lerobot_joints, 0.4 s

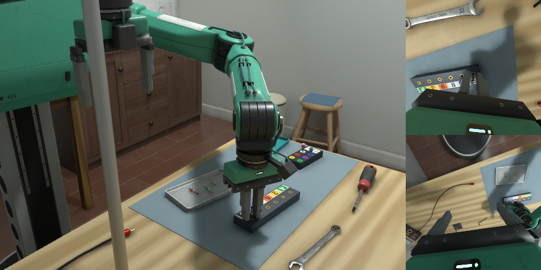R joints 106 21 -88 91 -75 97 -109, 577 -30 318, 0 0 -100, 0 100 0, 110. L joints 78 27 -88 70 81 -83 -156, 713 176 38, 0 0 -100, -34 -94 0, 15. Torso joints 614. Camera 1142 -358 519, -67 62 -41, 68 73 -1
{"right_j1.pos": 106.2, "right_j2.pos": 20.5, "right_j3.pos": -88.5, "right_j4.pos": 90.8, "right_j5.pos": -74.8, "right_j6.pos": 96.9, "right_j7.pos": -108.7, "right_grip.pos": 100, "left_j1.pos": 77.8, "left_j2.pos": 26.8, "left_j3.pos": -87.6, "left_j4.pos": 69.9, "left_j5.pos": 80.5, "left_j6.pos": -83.3, "left_j7.pos": -156.2, "left_grip.pos": 13, "t1.pos": 614.5}

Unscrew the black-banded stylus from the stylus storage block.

{"right_j1.pos": 106.2, "right_j2.pos": 20.5, "right_j3.pos": -88.5, "right_j4.pos": 90.8, "right_j5.pos": -74.8, "right_j6.pos": 96.9, "right_j7.pos": -108.7, "right_grip.pos": 100, "left_j1.pos": 77.8, "left_j2.pos": 26.8, "left_j3.pos": -87.6, "left_j4.pos": 69.8, "left_j5.pos": 80.6, "left_j6.pos": -83.3, "left_j7.pos": -156.3, "left_grip.pos": 6, "t1.pos": 614.5}
